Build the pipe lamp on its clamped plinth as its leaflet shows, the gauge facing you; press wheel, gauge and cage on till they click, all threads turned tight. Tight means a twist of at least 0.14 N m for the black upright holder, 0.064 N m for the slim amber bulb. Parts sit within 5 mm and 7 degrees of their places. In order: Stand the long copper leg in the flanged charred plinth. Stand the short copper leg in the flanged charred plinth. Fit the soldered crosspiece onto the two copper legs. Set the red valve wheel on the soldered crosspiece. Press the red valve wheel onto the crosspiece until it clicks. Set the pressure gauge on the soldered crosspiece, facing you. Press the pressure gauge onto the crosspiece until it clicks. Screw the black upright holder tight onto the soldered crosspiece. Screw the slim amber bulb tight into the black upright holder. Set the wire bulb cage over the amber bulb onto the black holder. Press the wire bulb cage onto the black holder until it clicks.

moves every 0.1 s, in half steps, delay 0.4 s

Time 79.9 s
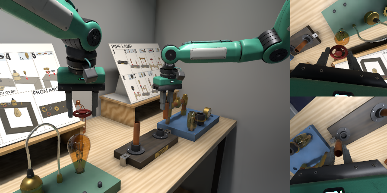C515 R525573462501600500415501447021e617503456 L461555393494598520404500472050e431462305

hold
R503498499
hold
hold
hold
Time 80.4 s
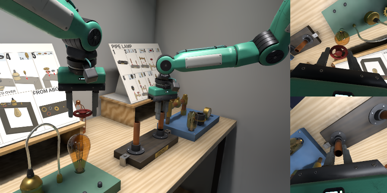C515 R522581459500600500415501447021e612505452 L462555393494598520404500472050e431462305

R504498500
R506498501
R504498500
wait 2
R503500499
R500502500
R500504500
R501504498
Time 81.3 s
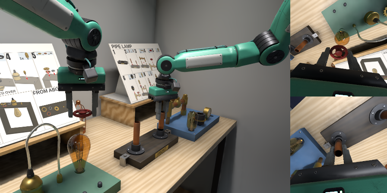C515 R522581460500600500415501447021e612505452 L462555393494598520404500472050e431462305

R501506498
R503508499
R503508499
R503510499
R503510499
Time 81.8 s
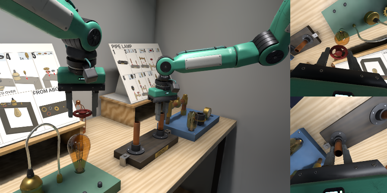C515 R522582460501600500415501447021e612505452 L462555393494598519404500472050e431462305

R503510499
R501508498
R503508499
R503510499
R503510499
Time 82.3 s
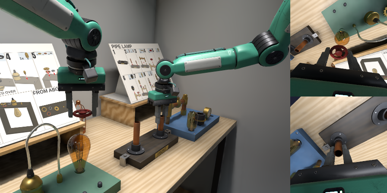C515 R522586460501600500415501447021e611506451 L462555393494598520404500472050e431462305

R503506499
hold
hold
R503500499500500500531
R503498499
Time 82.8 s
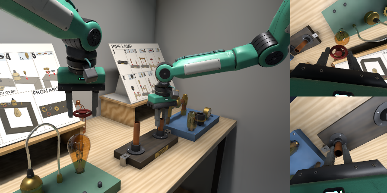C515 R522588460501600500415501447021e610506450 L462555393494598519404500472050e431462305

R503488499
R503472499
R503446502500492500500
R506422506500478500500
R513408521500452500500e523464557
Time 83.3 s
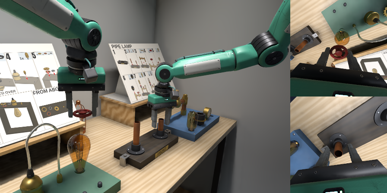C515 R522588459501600500415501447052e610506450 L461555393494598519404500472050e431462305

R525406542500430500500e528448576
R537420565500420500500
R546442584500418500500
R554468595501418498500
R555486601499418497500
